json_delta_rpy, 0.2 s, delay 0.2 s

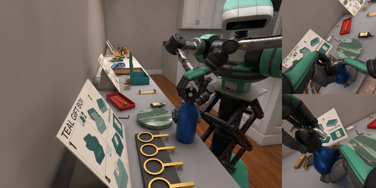R 520 113 906, 59 69 -42, 76 -66 0, 77, tips 15 2 124, 21 92 125, 4 95 125, -12 94 121, -28 91 109. L 516 107 1015, 1 1 -100, -71 71 0, 40, tips 16 -18 125, 21 -74 125, 4 -74 125, -12 -68 122, -28 -69 109. Base. Camera 996 523 1256, -47 -80 -37, -86 50 1

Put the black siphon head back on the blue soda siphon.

{"right": {"grip": 0.64, "thumb": {"thumb_x": 1.4, "thumb_y": -0.4, "thumb_z": 0.8}, "index": {"index_x": -0.9, "index_y": -1.6, "index_z": 0.3}}, "left": {"grip": 0.49, "thumb": {"thumb_x": 0.2, "thumb_y": 2.5, "thumb_z": 0.0}, "index": {"index_x": -0.1, "index_y": -2.3, "index_z": 0.0}, "middle": {"middle_x": -0.2, "middle_y": -1.4, "middle_z": 0.1}, "ring": {"ring_x": 0.0, "ring_y": -2.9, "ring_z": 0.0}, "little": {"little_x": 0.0, "little_y": -2.9, "little_z": 0.0}}}
